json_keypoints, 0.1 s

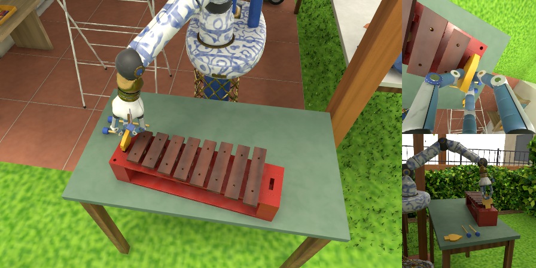R 609 -211 205, 11 -21 -97, -15 -97 19, 7, tips 0 -17 146, 7 6 143, -5 6 144. Base. Camera 1114 102 901, -60 -9 -79, -16 99 0
{"arm": {"points": [596.2, -186.0, 321.4, 611.4, -198.6, 202.3, 607.4, -224.3, 207.4], "thumb": [0.0, -17.5, 146.1], "index": [6.5, 5.6, 143.3], "middle": [-5.4, 5.5, 144.4]}, "base": [0.0, 0.0, 0.000]}

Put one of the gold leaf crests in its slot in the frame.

{"arm": {"points": [594.9, -187.7, 319.1, 609.5, -203.5, 200.6, 606.3, -223.0, 204.5], "thumb": [0.0, -5.0, 140.5], "index": [-2.3, -1.4, 136.6], "middle": [5.3, -3.6, 136.4]}}
